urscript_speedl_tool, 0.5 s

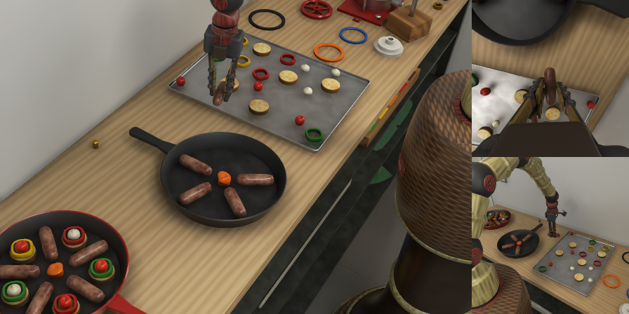R 41 1127 1454, 0 100 0, -97 0 22, 27. Base. Camera 1226, 5 68 73, 100 -7 0

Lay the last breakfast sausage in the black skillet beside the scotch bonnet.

speedl(in_tool([0.206, -0.090, 0.009, 0.00, -0.01, 0.03]), a=5)
rq_move(211)
set_base([0.000, 0.000, 0.000])
